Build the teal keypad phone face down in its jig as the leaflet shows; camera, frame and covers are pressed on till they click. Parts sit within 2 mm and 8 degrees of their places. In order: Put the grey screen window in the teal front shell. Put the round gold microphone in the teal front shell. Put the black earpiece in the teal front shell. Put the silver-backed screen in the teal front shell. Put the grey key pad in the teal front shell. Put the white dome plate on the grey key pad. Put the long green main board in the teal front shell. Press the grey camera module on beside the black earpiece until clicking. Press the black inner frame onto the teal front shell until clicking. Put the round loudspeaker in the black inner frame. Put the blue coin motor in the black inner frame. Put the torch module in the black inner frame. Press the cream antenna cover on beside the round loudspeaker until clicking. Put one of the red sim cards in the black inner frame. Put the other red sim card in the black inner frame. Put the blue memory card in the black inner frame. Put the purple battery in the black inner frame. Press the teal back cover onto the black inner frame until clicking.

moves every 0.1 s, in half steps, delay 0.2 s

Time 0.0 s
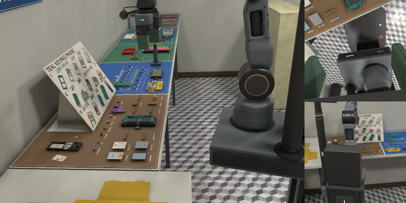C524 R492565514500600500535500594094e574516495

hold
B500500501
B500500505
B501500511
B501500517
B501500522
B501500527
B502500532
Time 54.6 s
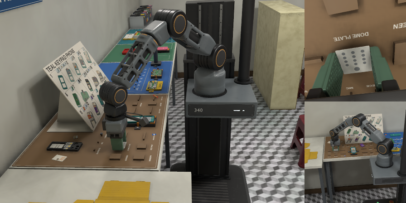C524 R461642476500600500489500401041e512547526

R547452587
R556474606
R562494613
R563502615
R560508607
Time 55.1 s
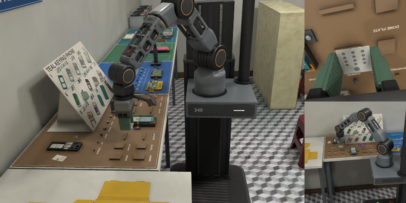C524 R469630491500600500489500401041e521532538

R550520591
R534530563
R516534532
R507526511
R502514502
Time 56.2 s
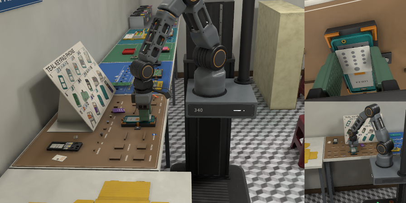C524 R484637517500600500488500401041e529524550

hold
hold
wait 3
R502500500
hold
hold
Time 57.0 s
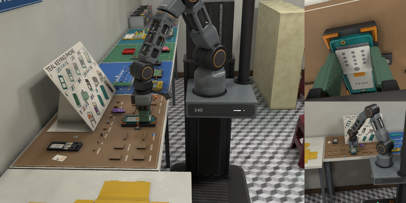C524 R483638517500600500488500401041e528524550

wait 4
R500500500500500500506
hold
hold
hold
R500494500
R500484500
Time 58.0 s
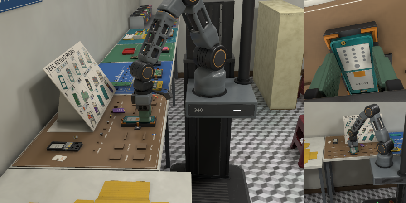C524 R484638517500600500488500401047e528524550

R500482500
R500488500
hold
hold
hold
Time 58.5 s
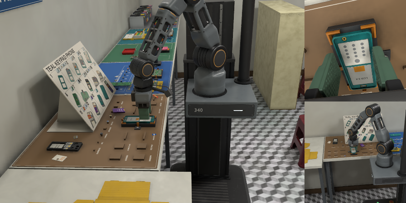C524 R484636517500600500488500401047e530523551

hold
R499484506500504500506
R495468520500512500500
R482464556500532500500
R471474593500552500500
R466484617500568500500
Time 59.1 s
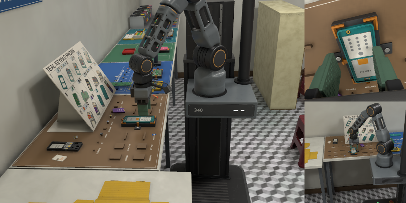C524 R483631520500600500482500402047e532522553

R465492624500580500500
R463496624500588500500
R463500624500594500500
R465500624502598500500
R465500624502600500500
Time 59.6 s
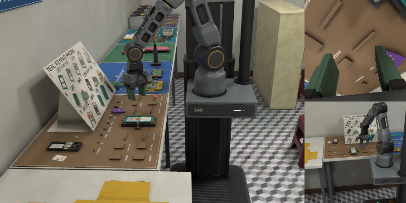C524 R474628550500600499425500434053e533519564

R464502622502602500500
R464500622502602500500
R466500621500602500500
R466500621500602500500
R463502624502602500500
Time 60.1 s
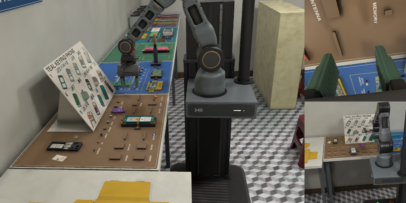C524 R465628582500600500402500518053e528521573

R463502624502600498500
R463500624502598500500
R461500624502592500500
R458500621500586500500
R457506609500578500500
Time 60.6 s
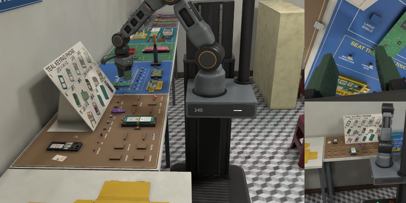C524 R456628613500600500453500588053e519526586

R468530558502562500500
R481552504502546500500
R490554483502528502500
R495540491500514502500
R500520500
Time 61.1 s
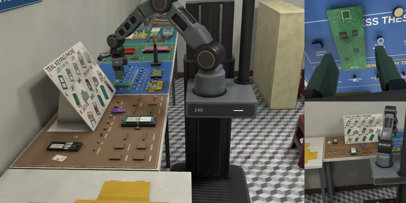C524 R448635629500600500507500600053e510536596

R500508500500502500500
hold
hold
hold
R500510498
R499518496
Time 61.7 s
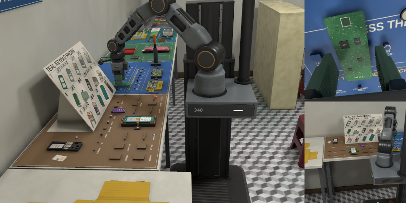C524 R448639628500600500512500599053e508538597

R499520496
R500512498
R500506500
R500502500
hold
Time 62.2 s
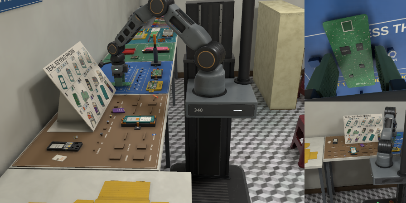C524 R448643628500600500511500599053e506539597

hold
hold
R500500500500500500491
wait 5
R500488500500500500497
R500468500
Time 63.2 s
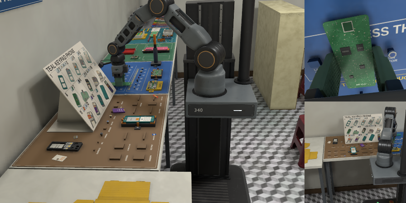C524 R448643628500600500511500599046e506540597

R514444498
R539428493
R562436474
R576466442
R570490411
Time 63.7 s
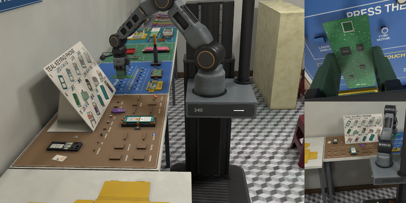C524 R453631627500600500512500599046e512534595

R551500390
R533500377
R521502372
R517500371
R515502371
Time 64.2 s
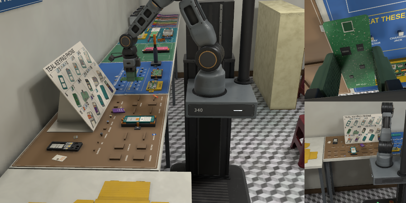C524 R467628601500600500512500599046e526522582

R515500369
R515500369
R515500371
R513502371
R513502371
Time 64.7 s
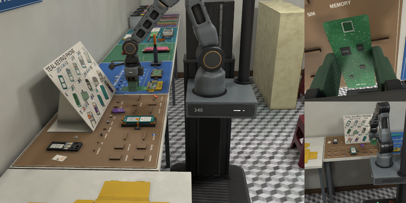C524 R471628568500600501512499599046e532519571

R515502369
R515504371
R513508371
R514518383
R511530405
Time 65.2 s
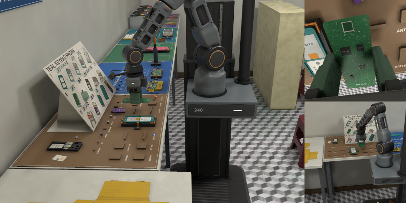C524 R475629535500600501512499599046e532520561

R506536436
R502536468
R499528490
hold
R500504500
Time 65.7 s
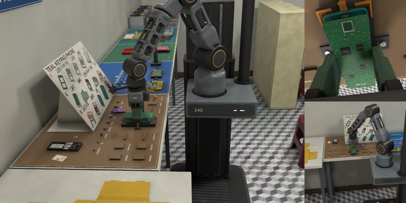C524 R477636518500600501512499599046e526525550

hold
R500500500
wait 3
R500506500500498500500
R500510500
hold
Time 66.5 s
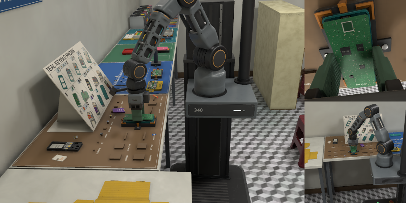C524 R477637518500600500512500599046e525525550

hold
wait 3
R500500500500500500506
hold
hold
hold
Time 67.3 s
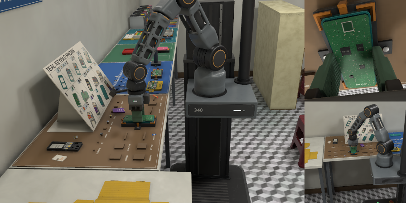C524 R477639518500600500511500599046e524526549

R500494500
R500484500
R500482500
R500490500
hold
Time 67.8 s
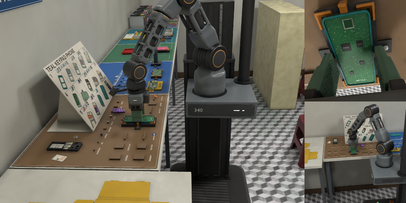C524 R477637518500600500511500599052e525525550

hold
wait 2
R492486497500500500468
R481472489
R451472473500502500500
R423482459
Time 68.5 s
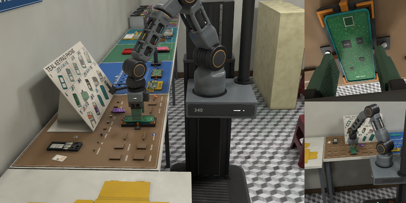C524 R476635518500600500511500599052e526525550

R402492449500504500500
R396498446
R398502446500504502500
R402508449500504502500
R421518457
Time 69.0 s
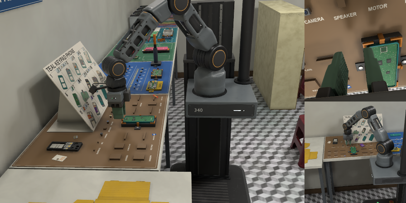C524 R457631507500600500513500599021e515533545

R440530468500502500500
R466534481
R487530492
R498516498
R502506500
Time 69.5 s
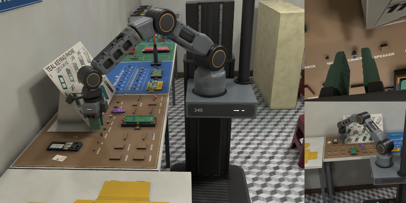C524 R438636498501600501515499599020e502548537

hold
hold
hold
R500510498500494500500
R503520496500488500500
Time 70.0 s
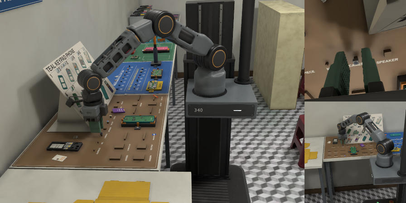C524 R438638497500600500515500599020e502549537

R503520496
R502512498500496500500
R502506500
hold
hold
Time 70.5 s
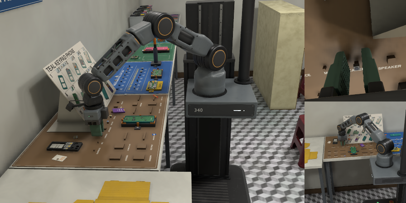C524 R439642497500600500509500600020e501551536

hold
hold
R500500500500500500480
hold
hold
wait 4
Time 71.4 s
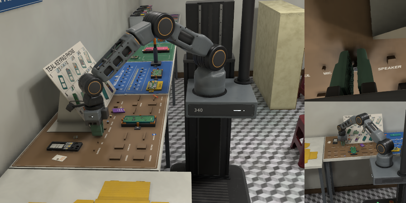C524 R439642497500600500509500600008e501551536

hold
R500488500
R500470500
R516456516
R545450544500502500500
R567460570
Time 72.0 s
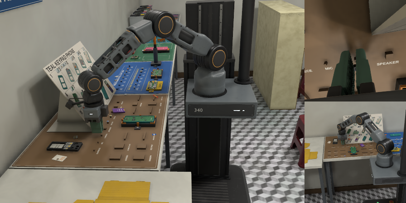C524 R439638497500600500509500600007e502549536

R580480581500502500500
R578502579
R567514570
R548522549
R525528526
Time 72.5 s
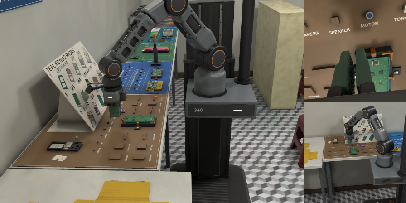C524 R457632515499600500510500599007e515532547

R509524507
R502514502500502500500
hold
hold
hold
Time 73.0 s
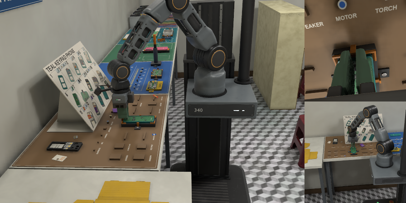C524 R462637520500600500511500599007e517530549

hold
R500504500
R500506498
R502506498
hold
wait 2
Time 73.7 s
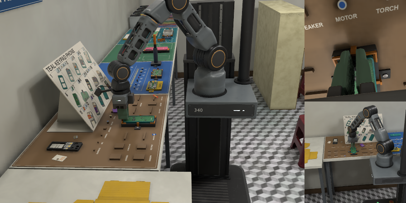C524 R462638520500600500511500599007e516530549

hold
R500504500
R500510500
R500514500
R500518500
R500522500
